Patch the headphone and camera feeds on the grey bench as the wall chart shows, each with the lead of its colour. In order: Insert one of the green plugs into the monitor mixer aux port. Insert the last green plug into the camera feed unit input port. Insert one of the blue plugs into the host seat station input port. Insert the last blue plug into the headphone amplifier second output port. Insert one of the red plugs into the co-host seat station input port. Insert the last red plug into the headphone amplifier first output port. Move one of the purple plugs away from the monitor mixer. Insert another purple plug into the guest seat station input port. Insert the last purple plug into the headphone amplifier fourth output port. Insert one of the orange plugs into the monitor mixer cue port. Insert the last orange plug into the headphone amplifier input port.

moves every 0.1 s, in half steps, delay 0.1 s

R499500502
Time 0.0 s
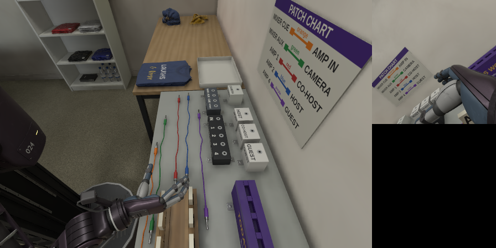C546 R484596301542504591591496459081t513490603i518589604m503590605r489590602l476588586e395639255

Rm500499500
Ri498500500m500484499r500491501l500498501
Ri496500500m500463488r500464495l502480506
Ri496500500m501453468r502446473l505455497
Ri497500500m502465463r502457456l506449473
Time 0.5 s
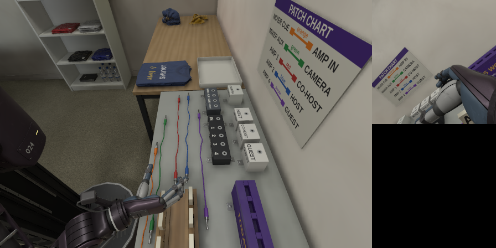C546 R484596301542504591591496459073t513490603i515589604m503562599r489565601l477575591e395639255

Rl503468461
Rl502490471
Rm500499494l501500488
Rr500500496l501500495
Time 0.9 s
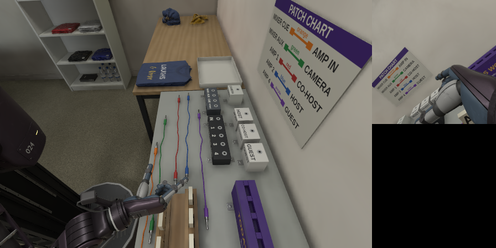C546 R484596301542504591591496459061t513489603i513589604m505536566r491533560l482533554e395639255

Rm500500497r500500498l500500498 B502502502
Rr500500498l500500498 B508507508
Rr500500499 B516514516
Rl500500499 B524521524
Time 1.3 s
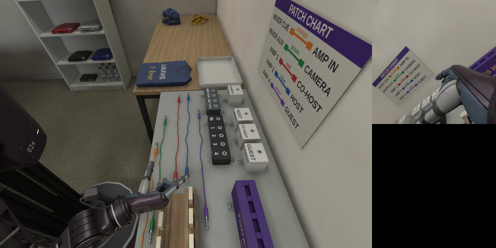C546 R486596305540503592592496460061t513489603i513589604m505536563r491533557l482533551e397639257

Rr500501499 B531528531
R503500505 B538534537
B542537541
B545541546
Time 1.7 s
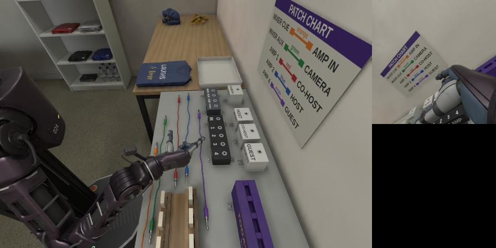C546 R498596336531504595595496469061t513489603i513589604m505536563r491534556l482533550e412639276

B547544548
B549546550
B549546550
B547544548
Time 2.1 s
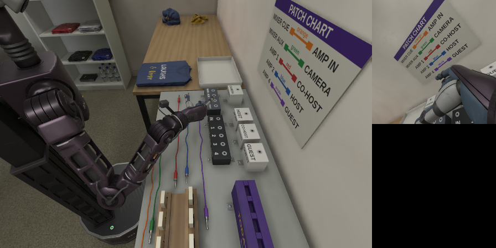C546 R511596382516504599599496484061t513489603i513589604m505536563r491534556l482533550e434639310

B545541546
B542538542
B536533536
B531528531
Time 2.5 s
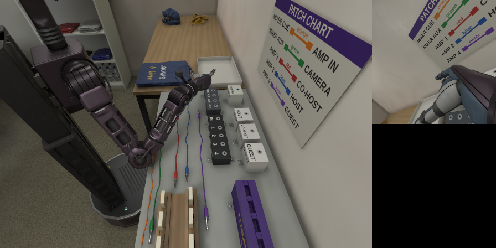C546 R516596426503504600600496497061t513489603i513589604m505536563r491534556l482533550e450639344

B523520524
B516514516
B508507508
hold
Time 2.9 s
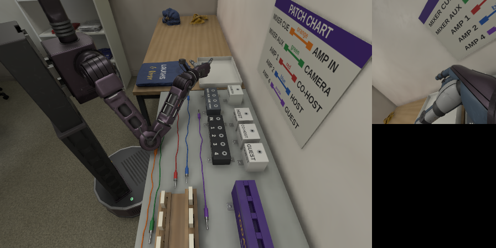C546 R516596447497504600600496504061t513489603i513589604m505536563r491534556l482533550e456639364

hold
hold
hold
hold
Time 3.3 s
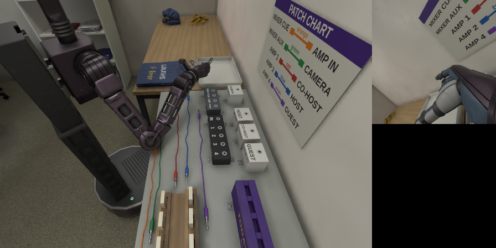C546 R516596446497504600600496504061t513489603i513589604m505536563r491534556l482533550e457639365

R499496502
R500488500e500488497
R499476502e500476497
R499464502e498462499
